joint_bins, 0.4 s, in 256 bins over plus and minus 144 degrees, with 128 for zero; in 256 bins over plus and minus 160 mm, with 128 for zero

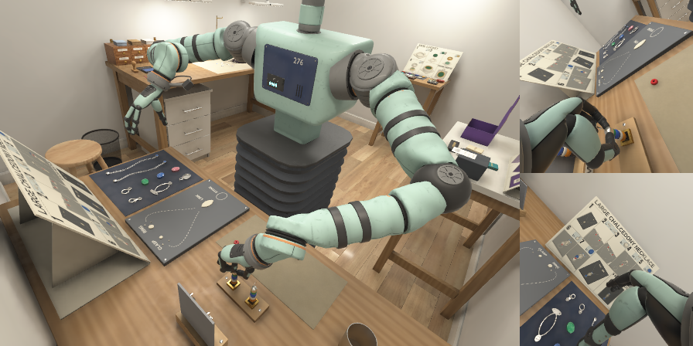R joints 43 66 -37 136 80 -108 103, 414 -216 219, 0 0 -100, 100 0 0, 81, tips 13 -10 103, 18 89 104, 3 90 105. L joints 46 62 -60 93 105 -49 -25, 473 226 53, 0 2 -100, -42 91 2, 1, tips 15 -28 90, 16 -46 91, 6 -37 54. Torso joints 302. Base. Camera 727 472 582, -63 -52 -57, -69 72 10

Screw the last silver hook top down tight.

128 128 128 128 128 128 128 255 128 128 128 128 128 128 128 128 128 135 117 129 108 152 92 94 0 128 128 128 128 128 128 128 128 128 128 128 128 128
